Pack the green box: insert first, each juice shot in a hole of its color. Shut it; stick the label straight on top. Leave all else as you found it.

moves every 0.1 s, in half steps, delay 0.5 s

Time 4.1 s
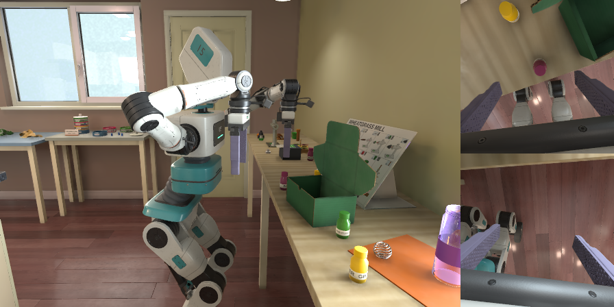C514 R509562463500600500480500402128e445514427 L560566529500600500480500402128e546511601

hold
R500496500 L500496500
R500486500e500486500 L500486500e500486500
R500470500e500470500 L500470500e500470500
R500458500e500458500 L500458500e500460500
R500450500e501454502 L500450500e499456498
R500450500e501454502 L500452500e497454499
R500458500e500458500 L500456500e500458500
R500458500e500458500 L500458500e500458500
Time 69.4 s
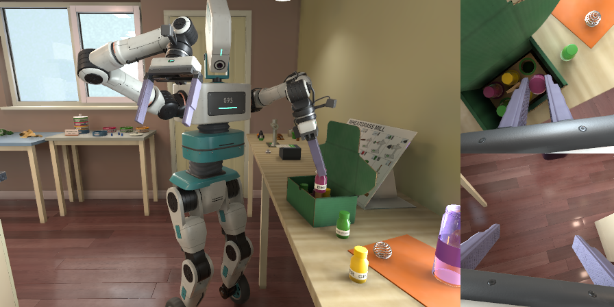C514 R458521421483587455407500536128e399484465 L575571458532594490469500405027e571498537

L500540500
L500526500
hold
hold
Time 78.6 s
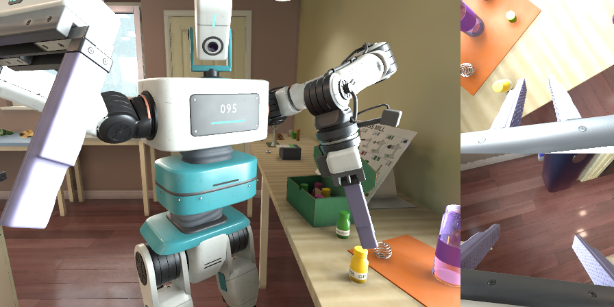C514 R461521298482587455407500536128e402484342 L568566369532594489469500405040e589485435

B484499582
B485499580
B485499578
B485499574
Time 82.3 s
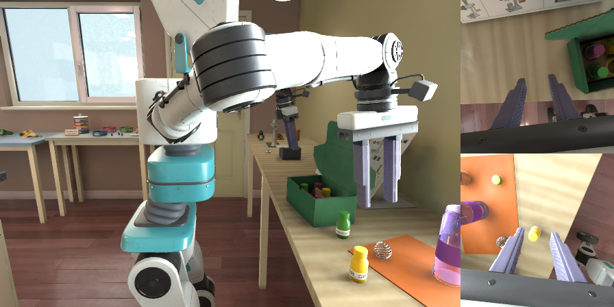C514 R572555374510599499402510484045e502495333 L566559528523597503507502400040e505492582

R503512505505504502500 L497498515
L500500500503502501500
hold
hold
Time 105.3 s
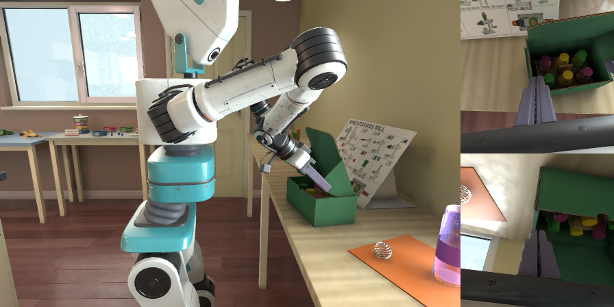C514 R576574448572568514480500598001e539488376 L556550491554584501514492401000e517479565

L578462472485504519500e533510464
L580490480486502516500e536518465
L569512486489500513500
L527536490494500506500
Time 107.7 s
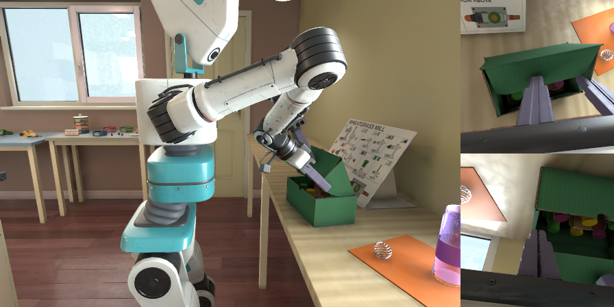C514 R576574448572568514480500598001e539488376 L572561477546587480506475403000e524491563

hold
R500502500500500500514
hold
hold
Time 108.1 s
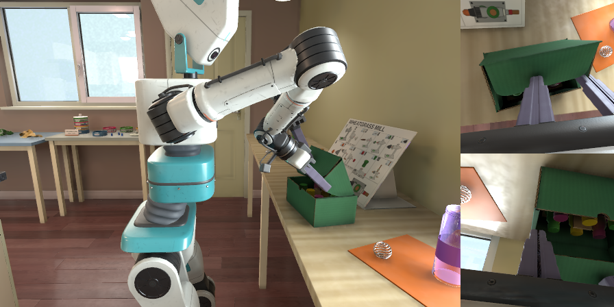C514 R576574448572568514480500598001e539488376 L570560477542588480507474404000e524490563

hold
R495494498
R477472492500498504500e481472485
R467454481500498509484e464456462
R486460469503496519500e448464430
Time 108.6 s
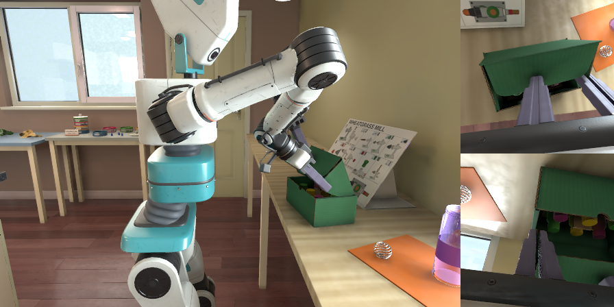C514 R576574448572568514480500598015e539488376 L570560477542588480507474404000e524490563

R513474464504494529500
R535480468506492533500
R549480481507492535500
R567482499509492534500
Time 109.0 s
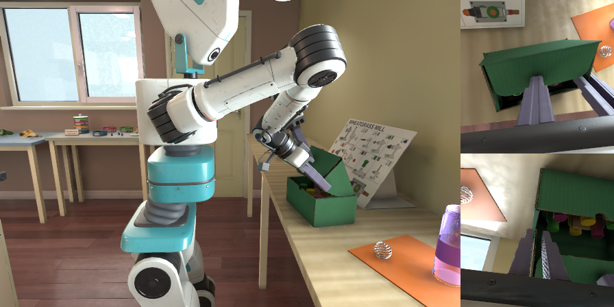C514 R574572448571569515480500598015e537485375 L570560477542588480507474404000e524490563

R580484514508492532500
R585486521508492532500
R583486524508494532500
R568490534510494531500
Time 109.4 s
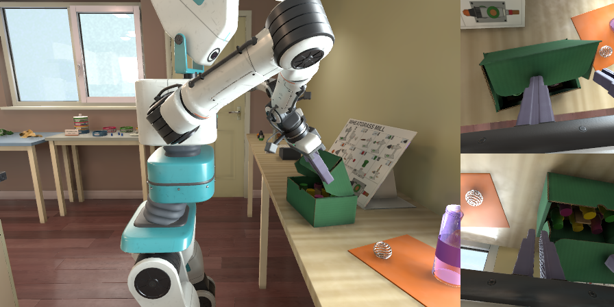C514 R575565441556580520476493597000e526480360 L570560477542588480507474404000e524491563

R544496549510494528500
R512502570510496527500
R488508588509498525500
R474512597509500525500
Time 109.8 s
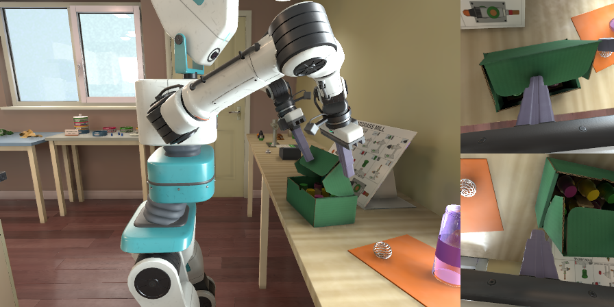C514 R593560443530591528474479594000e532486365 L570560477542588480507474404000e524491563

R470514593509500522500
R467516570507500517500
R466516543504500512500 L498504501
R471514518503500505500 L490514498501500497500
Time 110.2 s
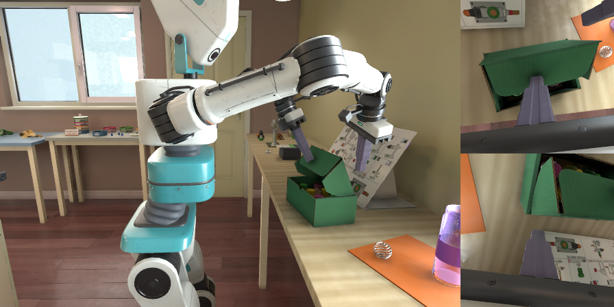C514 R600560456508593536477467591000e542493381 L570560477542588480507474404000e524491563

R475512504e497494486 L482526496502498495500
R479512495e495490482 L478532496502498495500
R479514495 L478530496
R482516496 L482528496
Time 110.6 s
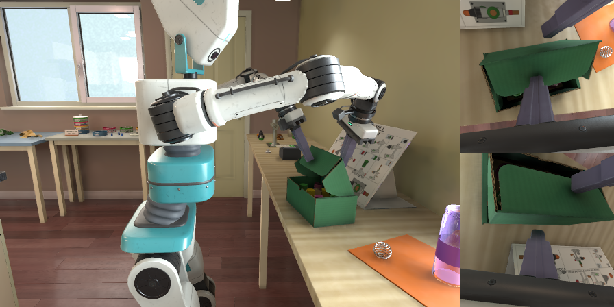C514 R594563472494591540482459589000e545497391 L570560477542588480507474404000e524491563

R482516496 L486526499e504504495
R485516497 L487524498
R485518497 L490520498
R485518497 L490518498
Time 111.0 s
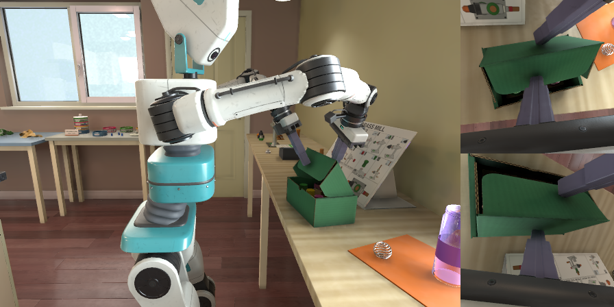C514 R588566474493591542483458589000e545496388 L566565476546587481507475403000e525492562

R486518496 L493516499
R487518498 L493514499
R487520498 L493506499
R487520498 L485486497
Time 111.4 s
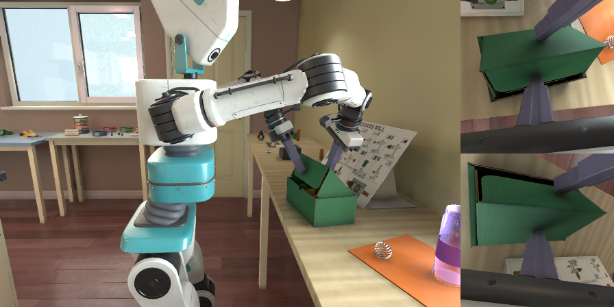C514 R585568474493591542483458589000e544497386 L562570476545587481507475403000e526493561

R489520497 L479464502
R490520498 L479450525
R490524498 L486442550
R490526498 L492438565e434478569
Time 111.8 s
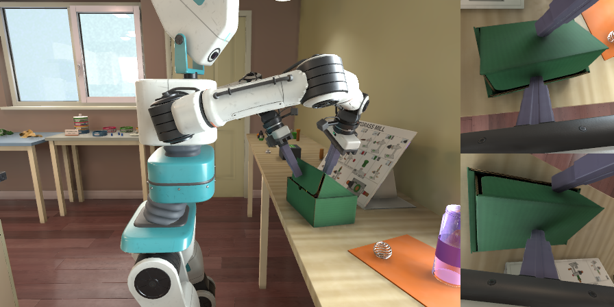C514 R583570473493590542483457589000e544497385 L560574475545587481507475403000e527495561

R492524497 L494436571e426484570
R495524498 L494438571e425494564
R495522498 L493444565
R495520498 L495466539
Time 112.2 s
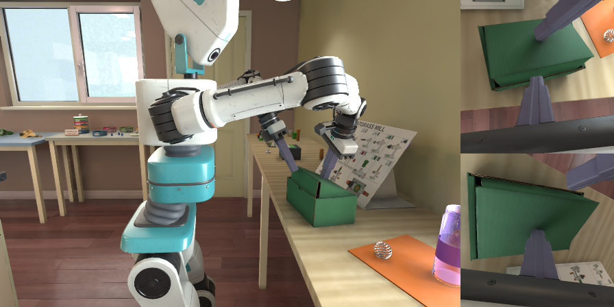C514 R581574473493591542483457589000e544498384 L556566479545587481507475403000e521491567

R497518499
R497514499
R497510499
hold
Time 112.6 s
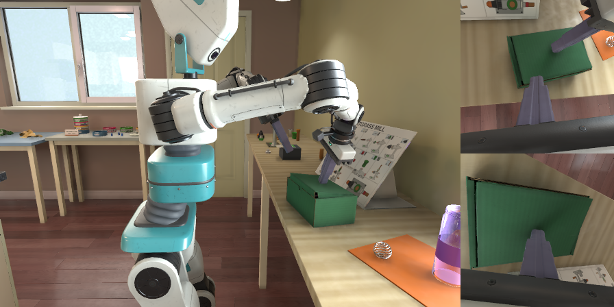C514 R580579473493590542483457589000e545500384 L555552494545587480507474404000e505489582

hold
R497508499
hold
hold
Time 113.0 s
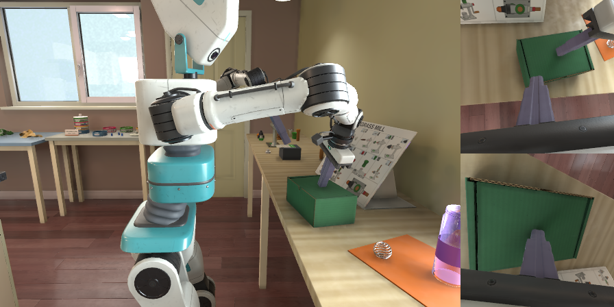C514 R580580473493590542483457589000e545501384 L555549497545587480507475403000e503489583

R498472496 L506508546511510494540
R501438488 L513514593521518489540
R507430467499500494500 L512518613523520488540
R513446439499500489500 L509518611525520487540e416546547
R520458422500500487500 L509518608527520488535
R521462419500500487500 L509516608527520488500
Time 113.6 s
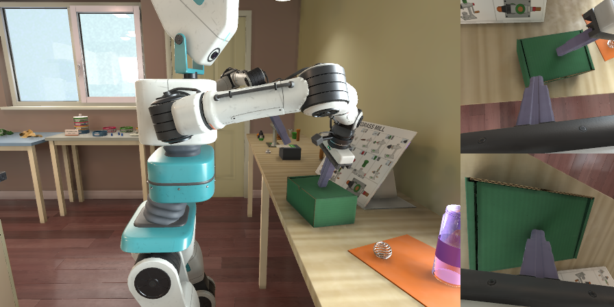C514 R580579472492591542483458589000e544500383 L555550501546587482504478403000e501491584

R519462420500500487500 L509518611527518490500
R517462421498500488500 L508518609528518490500
R518462418498500488500e459486445 L508520609528518490500
R519464424500500487500e460486451 L508518609528518490500
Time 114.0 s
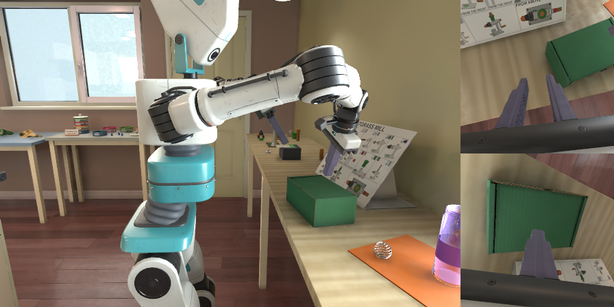C514 R582567463498591541481459589000e541494377 L557553522552585489489493401043e487499593

R510478454e475494470 L506518610529518491500
R503494485499500498500e494500492 L506518610531518490500
L508520609531518490500
L505518608530518493500
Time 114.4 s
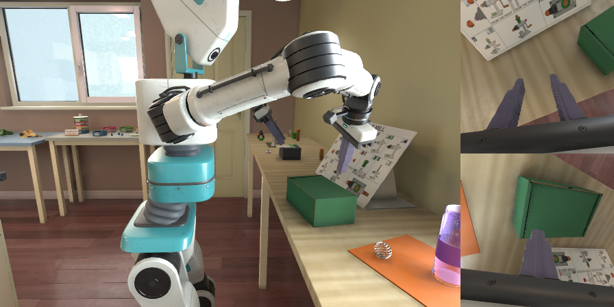C514 R586558443509591541476462589000e531491359 L560558549558581498474517405046e465514599

L505516608530518493500e455524488
L505516608532516492500e459522487
L507516607532516492500e469516489
L505518608531516495500e477510492
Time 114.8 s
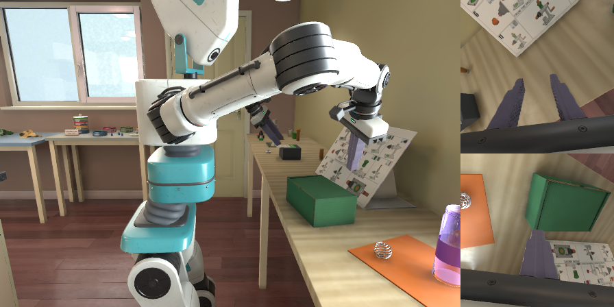C514 R588555437512590541475463589000e528490355 L561562572564576507463539416046e450522598

L505518608531516495500
L505516608533514494500
L505516608533514494500
L505516608532514497500e505500502
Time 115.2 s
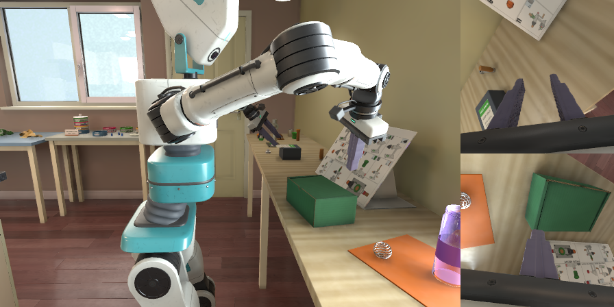C514 R588555437512591541475463589000e528490355 L562565593569571514456556430046e443526596

L507518607532512497500
L506516605534512496500
L506516605533512498500
L505516604533512498500e535490511
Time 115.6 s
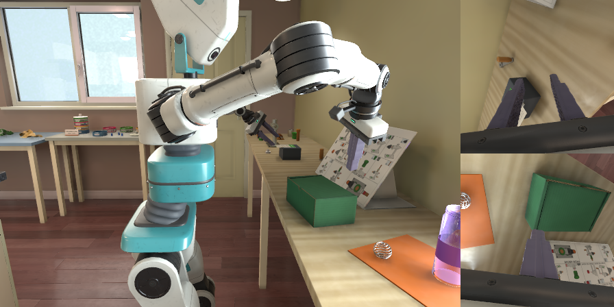C514 R588555437512591541475463589000e528490355 L563569617574564522452572451046e439526594

L505514595530510498500e533498507
L504512584526508498500e535504506
L505508570522506500500e534508505
L503504539e519506501
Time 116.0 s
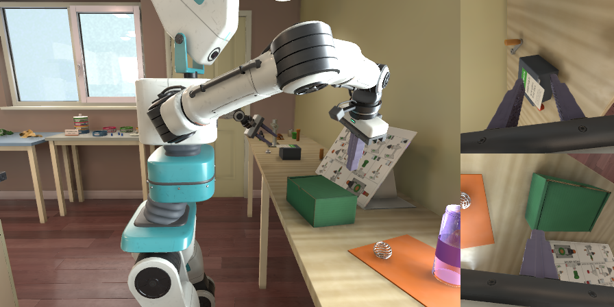C514 R588555437512591541475463589000e528490355 L565573643578555529450583477046e443524596

L502500512504500500500e507500501
R499500498
hold
hold
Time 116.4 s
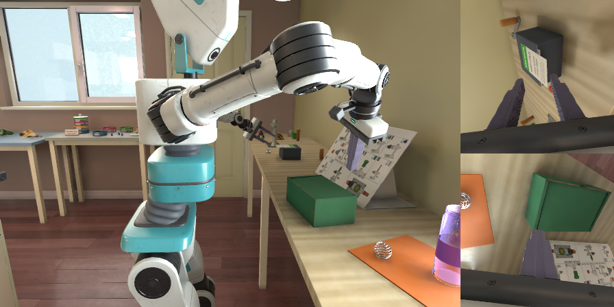C514 R588555437512591541475463589000e528490355 L565576662581548534450587497046e451525598

hold
hold
L502500499
hold
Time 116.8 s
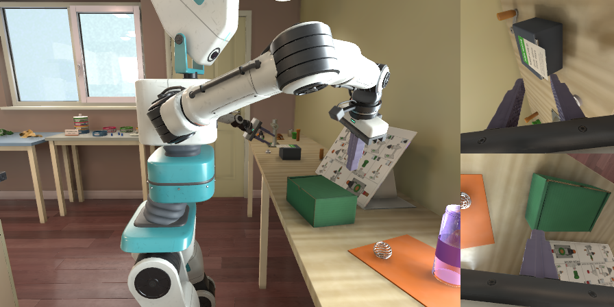C514 R588555437512591541475463589000e528490355 L566576663581547535450587499046e452525598

hold
L508512498
L517522498500502500500e528488506
L521524500e535478506
L515520503e532476506
L508516503e524482503
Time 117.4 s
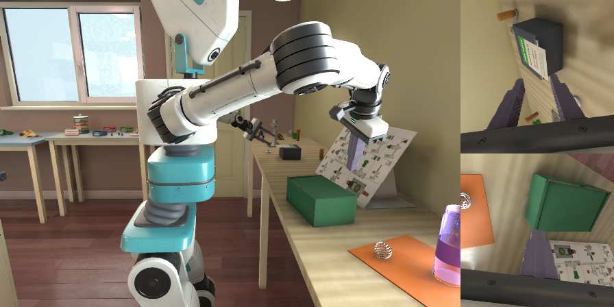C514 R588555437512591541475463589000e528490355 L566576663581547535450587499046e452525598

hold
hold
L500500500500498500500
hold
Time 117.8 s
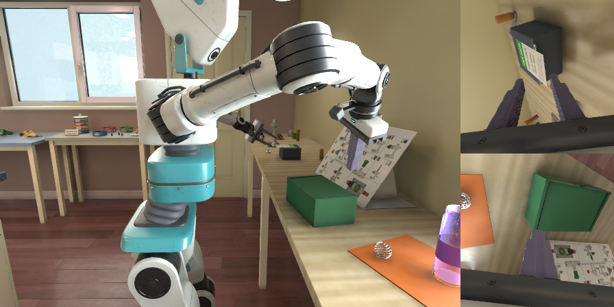C514 R588555437512591541475463589000e528490355 L569580663581547534450587500046e458521599

hold
L508502503496508509460
L517506502491514518460
L530504500493512517460
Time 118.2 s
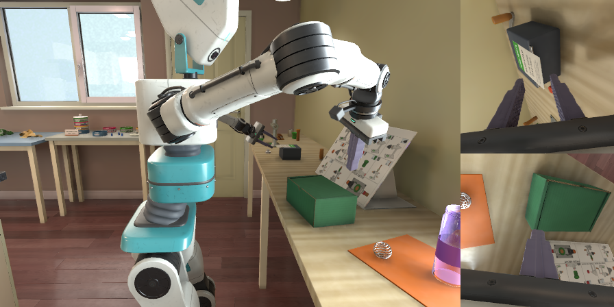C514 R588555437512591541475463589000e528490355 L570582663581547535450587500046e460520599

L536502499
L525502500499500503460
L517496498499500498478
L511500499
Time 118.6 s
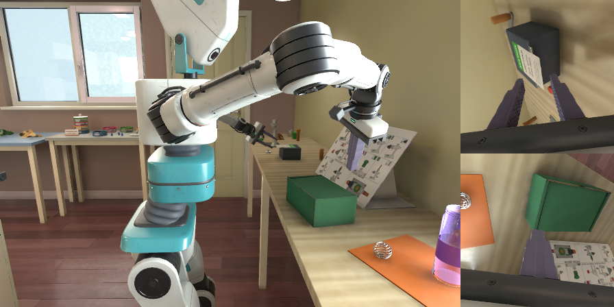C514 R587555437512591541475463589000e528490355 L571582664580551531446584499046e465517599

hold
hold
L498500501
hold
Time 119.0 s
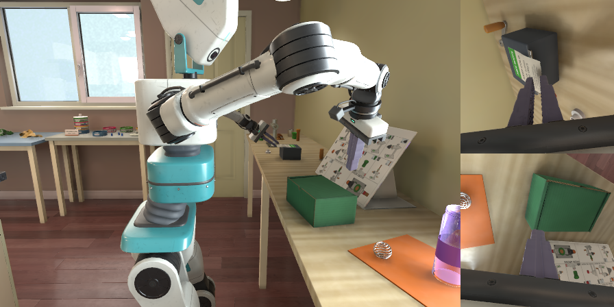C514 R587555437512591541475463589000e528490355 L576582663578557527441581499001e472516599

hold
hold
hold
hold
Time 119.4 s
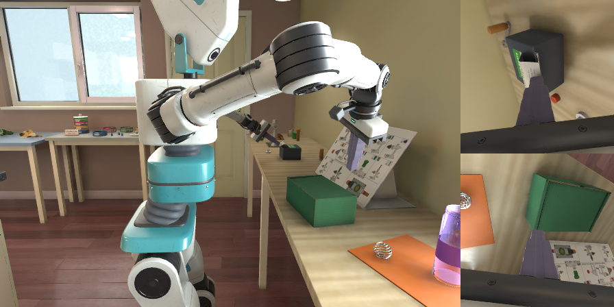C514 R587555437512591541475463589000e528490355 L577582663578557527441581500000e473516598

L497482499
L493462499
L486444499
L481434499
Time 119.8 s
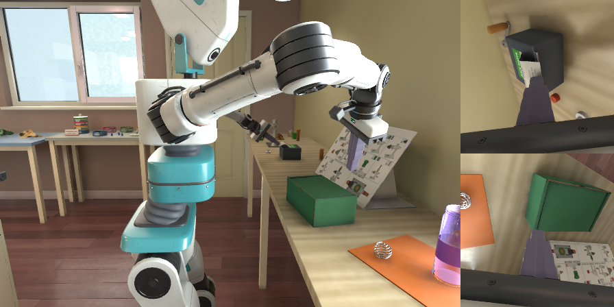C514 R588555437512591541475463589000e528490355 L577583663578557527441581500000e472516599

L479424500
Re500502500 L477422499e461510498
L479430486
L482442466
